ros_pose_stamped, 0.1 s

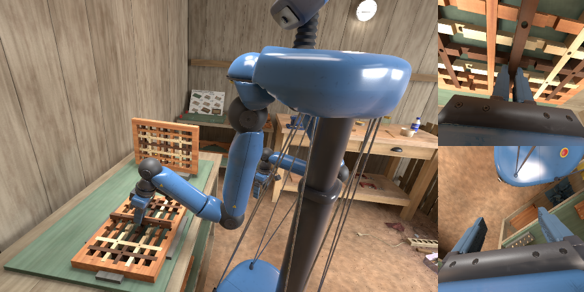R 185 -200 800, 0 0 -100, 0 100 0, 94. L 376 412 901, 23 13 -97, -50 87 0, 13. Base. Camera -228 745 1472, 56 -73 -38, -78 -62 6
right_pose: {position: {x: 0.1849, y: -0.1998, z: 0.8000}, orientation: {x: -0.002, y: 1.000, z: 0.000, w: 0.001}}
right_gripper: {position: 0.0940}
left_pose: {position: {x: 0.3765, y: 0.4121, z: 0.9008}, orientation: {x: -0.254, y: 0.958, z: 0.031, w: 0.128}}
left_gripper: {position: 0.0129}
base: {forward: 0.0000, left: 0.0000, turn_left: 0.000}

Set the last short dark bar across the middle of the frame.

right_pose: {position: {x: 0.1850, y: -0.1997, z: 0.8000}, orientation: {x: -0.002, y: 1.000, z: 0.000, w: 0.001}}
left_pose: {position: {x: 0.3784, y: 0.4125, z: 0.8994}, orientation: {x: -0.258, y: 0.955, z: 0.033, w: 0.141}}
left_gripper: {position: 0.0000}
